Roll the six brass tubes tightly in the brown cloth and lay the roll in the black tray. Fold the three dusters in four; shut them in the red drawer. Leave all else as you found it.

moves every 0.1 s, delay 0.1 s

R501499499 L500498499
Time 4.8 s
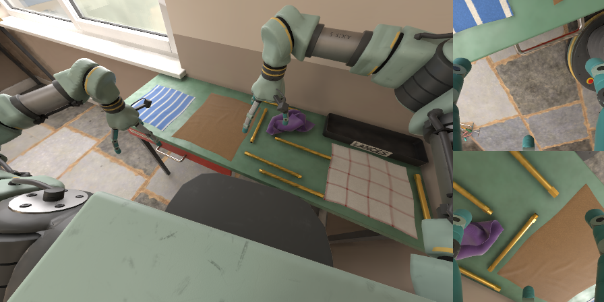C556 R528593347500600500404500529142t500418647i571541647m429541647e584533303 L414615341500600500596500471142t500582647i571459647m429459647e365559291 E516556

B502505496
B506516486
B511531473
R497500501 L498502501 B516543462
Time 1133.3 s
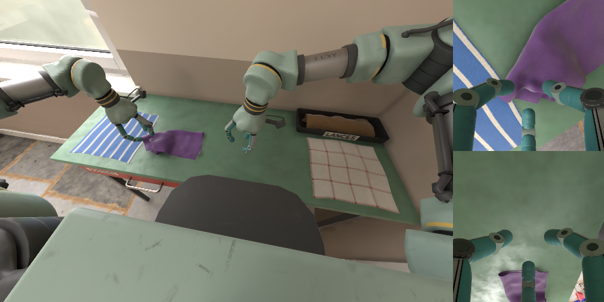C556 R514605328486599503436493423045t500469647i527515647m473515647e589527307 L424612343525597500595475483040t500528646i524486646m476486647e370546286 E510556

R445506513501500505500 L504487476510497498500
R445506513501500505500 L504488476510497498500
R445506513502500505500 L504489476510497497500
R447506512502500506500 L504489477509498497500
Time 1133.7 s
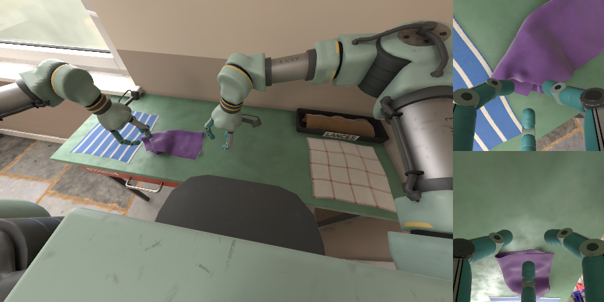C556 R493605339481598503437490423045t500469647i527515647m473515647e573530318 L422606342527596511595475484040t500528646i524486646m476486647e363546282 E510556

R454504511 L503490479508498498500
R464503508501500504500 L503491483506499498500
R478501505501500503500 L502494489504499499500
hold
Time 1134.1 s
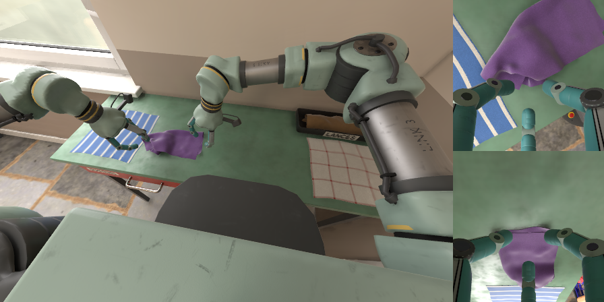C556 R479606342476597504438488423045t500469647i527515647m473515647e560534320 L423603336529594520595474483040t500528646i524486646m476486647e360547272 E510556

hold
hold
hold
hold
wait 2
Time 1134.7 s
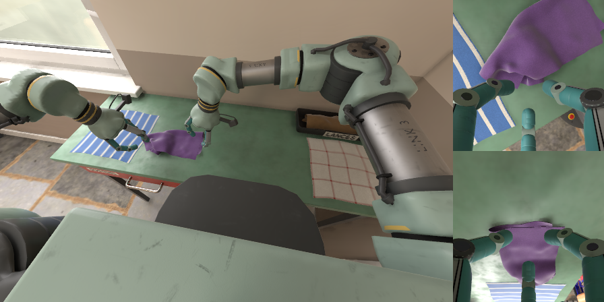C556 R477607343475597505438487423045t500469647i527515647m473515647e558535321 L423603335529593521595474483040t500528646i524486646m476486647e359548270 E510556

R502499499
hold
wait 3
R498500499500500499500 L501501501t500492500i493504500m507504500
R494501500499500497500 L501504502t500488500i490506500m510506500
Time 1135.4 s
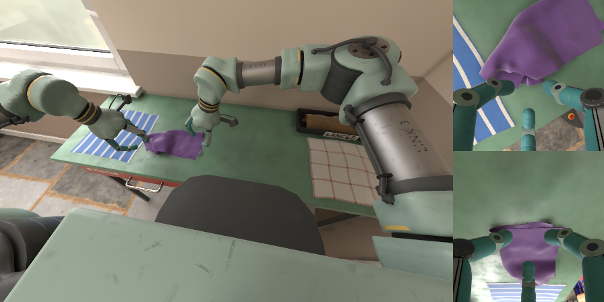C556 R477607343475597505438487423045t500469647i527515647m473515647e559535321 L423603335529593521595474483040t500528646i524486646m476486647e359548270 E510556

R488504501499500494500 L501508505t500488500i490506500m510506500
R484506502499500492500 L500512506t500496499i495503498m505503498
R481508502499500491500 L500514508t500487494i484510491m517510491
R480509502499500491500 L500515508t500497499i496502498m504502498
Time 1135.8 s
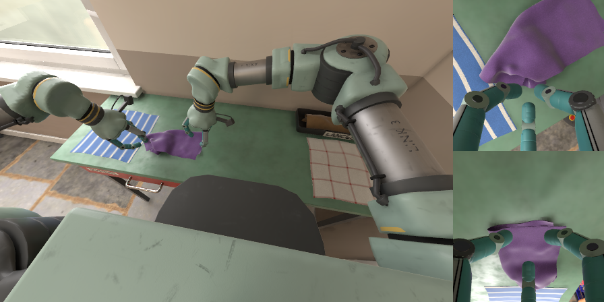C556 R474608343479598504437490423045t500469647i527515647m473515647e552535321 L423605337529593521595474483017t500516646i515491646m486492646e359548272 E510556

R479509502499500491500 L501515508t500488495i486508492m515508492
R480509502499500491500 L501515508t500483490i480511485m520511484
R481510502499500492500 L502515507t500501501i501499501m500500501
R484512501499500493500 L502516505t500505502i504497503m496498503
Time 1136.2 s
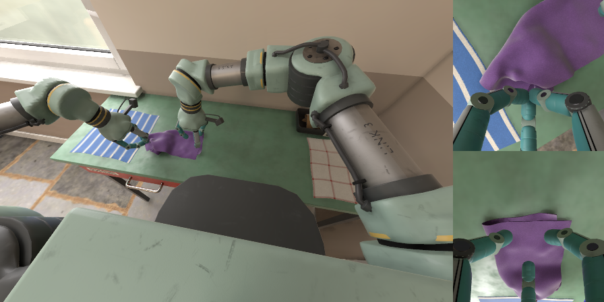C556 R468611344489599502437495423045t500469647i527515647m473515647e539536319 L423610340529593521595474483000t500508643i506497641m495497642e360548274 E510556

R488515501499500495500 L503516503t500507504i507495505m493495505
R493517500 L504516502
R497517500500500498500 L504514501
R499514499 L503511501
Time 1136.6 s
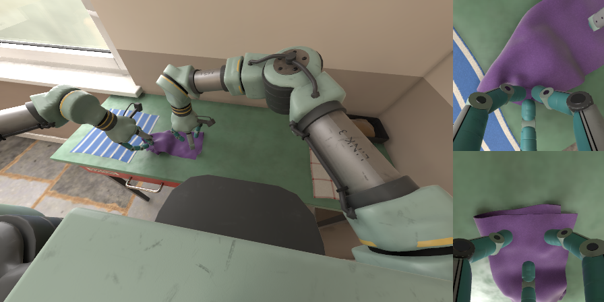C556 R464616345496600501436498423045t500469647i527515647m473515647e529539318 L424616341529593521595474483010t500514646i511493645m489494646e361548277 E510556

R500509499
hold
hold
hold
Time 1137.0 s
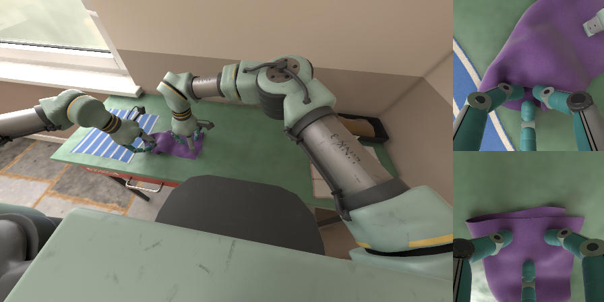C556 R463620345497600501436499423045t500469647i527515647m473515647e528541317 L424619342529593521595474483013t500515647i513493646m488493646e362549278 E510556

hold
R503500498 L501500499
R506500498 Lm499500501
R510500497t500499500 Lm498500501
R514500497i501501500 Lm498499501
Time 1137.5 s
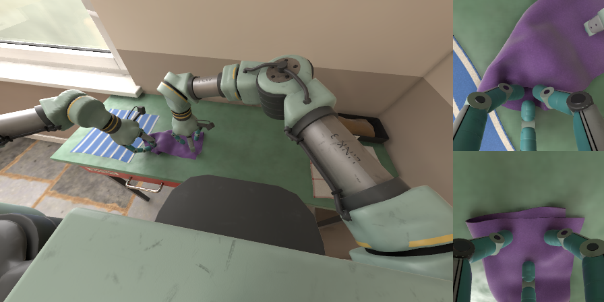C556 R464620345497600501436499423045t500470647i526515646m473515647e528541318 L424619342529593521595474483012t500515647i513492646m488493646e362549278 E510556

R516500496
R517499496i502501501 Lm497498501
R517499496
R517499496i502500501
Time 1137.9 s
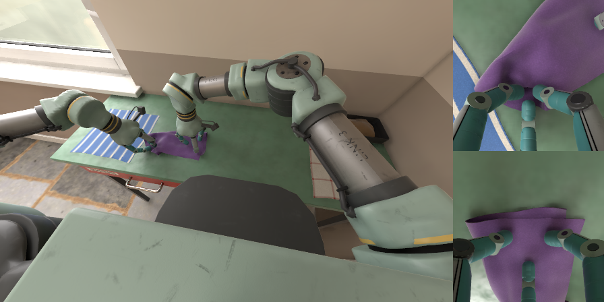C556 R468620344497600501436499423045t500469646i526516646m473515647e533540319 L424619342529593521595474483012t500515647i513492646m489494646e362549278 E510556

R517500496
R517500496 Lm496498502
R517500496t500499501i502500501
R517500496
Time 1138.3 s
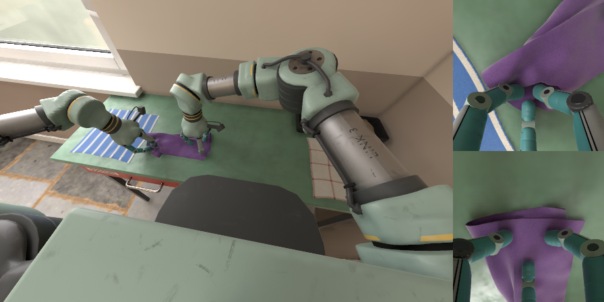C556 R473620344497600501436499423045t500469646i526516646m473515647e538539320 L424619342529593521595474483013t500515647i513492646m488493646e362549278 E510556

R515500497
R512500497i503499501 Lm496497502
R508500498
R505500498
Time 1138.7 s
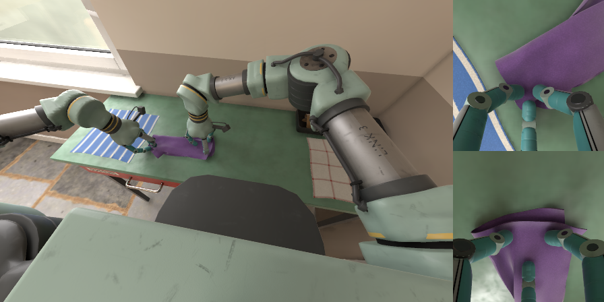C556 R477620343497600501436499423045t500470647i526516647m473516647e542538320 L424619342529593521595474483013t500515647i513492646m488494646e361549278 E510556

hold
Rt500498500 Lm496496503
Lm496495503
hold
R502497499t500501500i500498500m502499500 L501497499t500508500i507496501m488490502
R502491498t500513496i485490494m516491494 L500493499m486489502
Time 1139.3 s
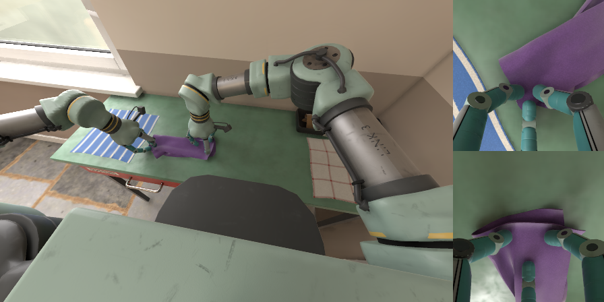C556 R478620343497600501436499423045t500469647i526516647m473516647e543538321 L424619342529593521595474483013t500515647i513492646m488494646e361549278 E510556

R504484496501501501500t500524490i472483484m529483484 L500486498500499500500i506497500m486489501
R506477490503501504500t500530484i464480475m535479475 L498479496499498500500m488491502
R511474484506501507500t500521490i476487484m523486484 L496474493497496500500m492494501
R515474478508501509500t500484509i517511511m483511511 L494472489495494499500m502502500
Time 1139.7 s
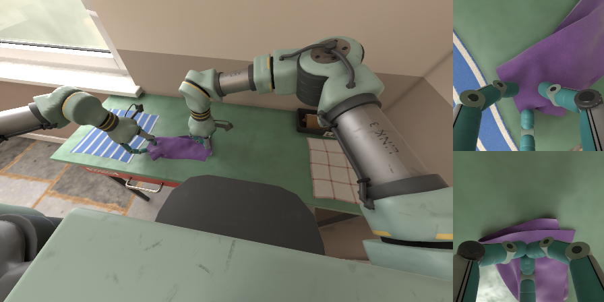C556 R482618335495600502435499424000t500491638i505501636m495501636e548538314 L427618336529593521595474484034t500523647i519489647m474483648e364551272 E510556

R517475475510501511500t500483509i517512511m483512511 L493472486493493499500m506505499
R515479476508501510500 L493476487493493499500m507506499
R510486484t500495501 L495484491m505504499
R505493491502500503500
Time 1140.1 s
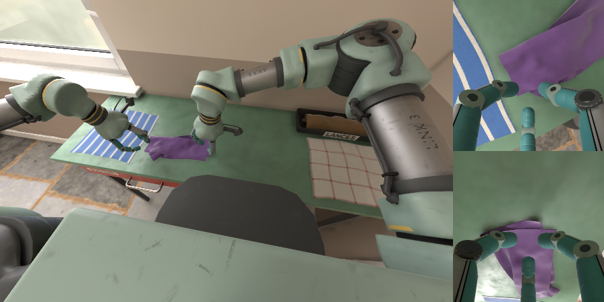C556 R483608335484598512435499424032t500475647i520512646m479512646e558530320 L421607338529594517596472493031t500523647i519489646m478487647e360548274 E510556

hold
Rt500499500
hold
R500499499500499500500t500497500i502501500m498501500 Lt500503500i503498500m498499500
R499500499501497498500t500497500 L502500500499501501500
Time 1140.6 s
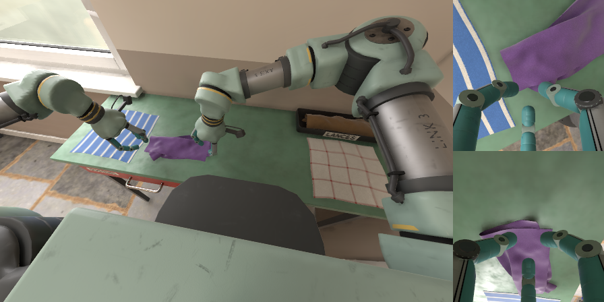C556 R484608334483598513435499424034t500475647i522513646m478513647e561529319 L421607337529595516596472495029t500523647i519489646m480488647e360548273 E510556

R496501499502494496500i502501500 L503502502498503501500t500503500
R492503498503489493500 L505506505496504502500
R489504498504486491500 L507508507495506502500
R487505498505484490500 L507509508494506502500
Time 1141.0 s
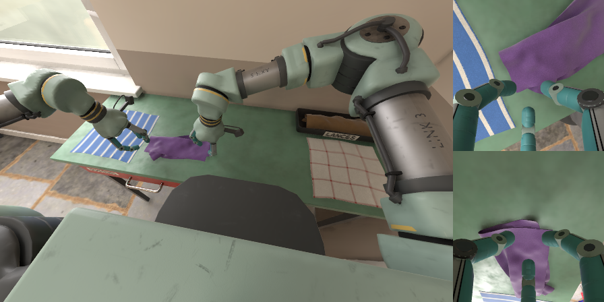C556 R483608334486598514439502421039t500472647i524514647m476514647e558528320 L421607338528595513596472493035t500526647i522487646m478487647e360547276 E510556

R487506498505483490500 L508508509494507502500
R487506497505482490500 L508508509494507502500
R488506497505482490500 L508509508494507503500
R487505497505482490500 L507510508494506503500
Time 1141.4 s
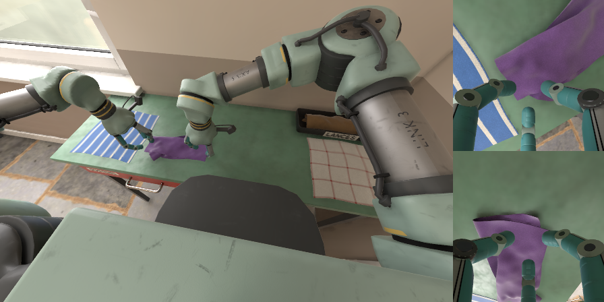C556 R479610333494598517455512411039t500472647i524514647m476514647e548526319 L424611341527596505596474488036t500526647i522487647m478487647e364547283 E510556

R487507498505483490500 L506512507495505502500
R488511498505485490500 L505515505496504502500
R490515498504487492500 L503517502
R494519498503491494500 L502517500
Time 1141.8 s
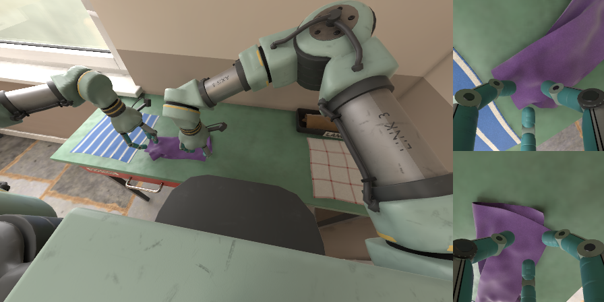C556 R475613333501598521475521406039t500472647i524514647m476514647e538525317 L425615343524597497596475484036t500526647i522487647m478487647e367547291 E510556

R497519498 L501514499
R500514499501498499500
Lm499500500
hold
